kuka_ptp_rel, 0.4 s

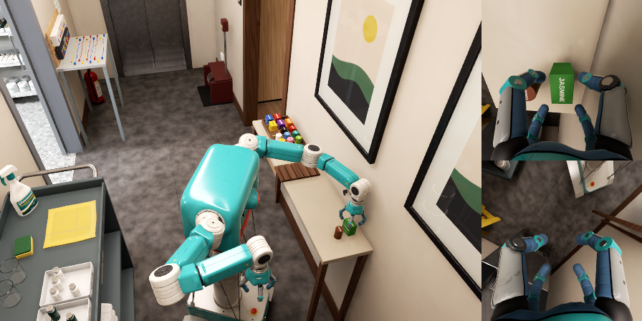R joints 79 116 -55 132 121 -95 15, 265 -410 1129, 0 -1 -100, 91 41 0, 59, tips 0 -36 123, 36 0 123, 0 36 123, -36 0 123. L joints 79 30 -64 57 -99 91 122, 587 161 941, 0 -1 -100, 16 99 -1, 67, tips 0 40 123, 40 0 123, 0 -40 123, -40 0 123. Torso joints 457. Base. Camera 399 -1071 2276, -21 73 -65, 96 27 -1

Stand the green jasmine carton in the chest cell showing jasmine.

R: PTP_REL {A1 -0.02, A2 0.14, A3 -0.01, A4 0.12, A5 0.03, A6 0.06, A7 -0.03}
R: GRIP(59.9)
L: PTP_REL {A1 -0.89, A2 -0.61, A3 -0.48, A4 -0.89, A5 -0.50, A6 -1.25, A7 -0.52}
L: GRIP(52.1)
L: SET_thumb({thumb_x 0.0, thumb_y -5.4, thumb_z 0.1})
L: SET_index({index_x -4.9, index_y 0.0, index_z 0.1})
L: SET_middle({middle_x 0.0, middle_y 4.9, middle_z 0.1})
L: SET_ring({ring_x 4.9, ring_y 0.0, ring_z 0.1})
